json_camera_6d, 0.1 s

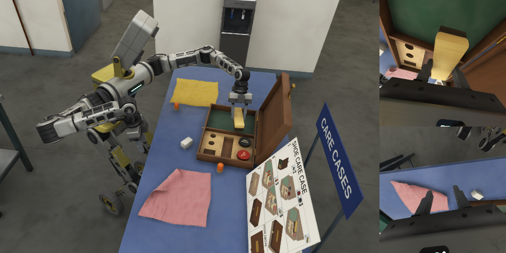R -200 76 1224, 16 74 66, 0 -67 75, 50. L 245 -49 1462, -5 97 24, 100 5 -1, 47. Base. Camera 1037, 3 -75 -66
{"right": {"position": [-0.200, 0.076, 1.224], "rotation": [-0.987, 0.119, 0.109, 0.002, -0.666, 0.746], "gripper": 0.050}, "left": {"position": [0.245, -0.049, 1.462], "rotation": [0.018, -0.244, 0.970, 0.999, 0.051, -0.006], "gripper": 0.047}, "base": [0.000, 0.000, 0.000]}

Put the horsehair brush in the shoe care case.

{"right": {"position": [-0.200, 0.076, 1.224], "rotation": [-0.987, 0.120, 0.110, 0.002, -0.667, 0.745], "gripper": 0.050}, "left": {"position": [0.222, -0.014, 1.420], "rotation": [0.103, -0.238, 0.966, 0.990, 0.114, -0.078], "gripper": 0.037}, "base": [0.000, 0.000, 0.000]}
